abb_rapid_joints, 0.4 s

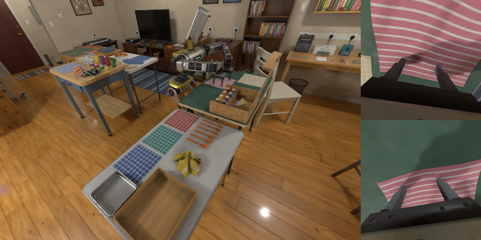R joints 91 -11 -103 96 -90 77 19, 274 127 13, 0 0 -100, -100 4 0, 78. L joints 71 84 -87 137 77 -81 -38, 279 299 13, 0 0 -100, -100 3 0, 77. Torso joints 293. Base. Camera 899 -1179 728, -52 57 -63, 78 63 -7
T_ROB_R: MoveAbsJ [91.0,-10.9,-102.9,96.3,-90.4,76.9,19.3], vmax, fine, tool0;
T_ROB_R: g_MoveTo 78.4;
T_ROB_L: MoveAbsJ [71.0,84.3,-86.7,137.4,76.9,-81.1,-37.8], vmax, fine, tool0;
T_ROB_L: g_MoveTo 77.5;
Set_torso [293.3];
Set_base [0.0,0.0,0.0];

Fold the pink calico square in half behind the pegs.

T_ROB_R: MoveAbsJ [90.6,-11.1,-103.4,96.0,-90.7,76.6,19.3], vmax, fine, tool0;
T_ROB_R: g_MoveTo 73.9;
T_ROB_L: MoveAbsJ [70.6,84.1,-87.0,137.1,76.4,-80.7,-37.8], vmax, fine, tool0;
T_ROB_L: g_MoveTo 70.5;
